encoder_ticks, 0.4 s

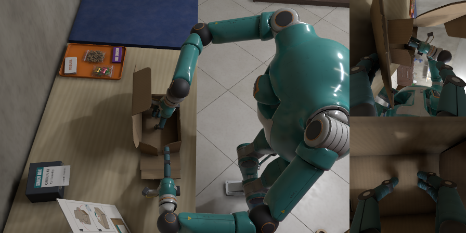R joints 79 34 -65 96 -131 90 -16, 533 -54 22, 35 -7 -93, -1 -100 7, 39, tips 0 -28 145, 12 28 147, -12 29 146. L joints 41 36 -2 71 -66 89 -84, 505 177 87, -1 -98 -19, -2 -19 98, 122, tips 0 70 146, 12 -69 147, -12 -70 146. Torso joints 451. Base. Camera 552 753 1171, -7 -58 -81, -100 5 4
2946,2437,1306,3135,560,3069,1871,39,0,-28,145,12,28,147,-12,29,146,2513,2459,2025,2861,1293,3065,1095,122,0,70,146,12,-69,147,-12,-70,146,451,0,0,2048

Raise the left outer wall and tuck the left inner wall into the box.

2935,2438,1298,3127,552,3053,1865,51,0,-36,147,12,28,147,-12,39,149,2520,2436,2014,2863,1292,3050,1093,107,0,58,146,12,-68,147,-12,-68,146,450,0,0,2048
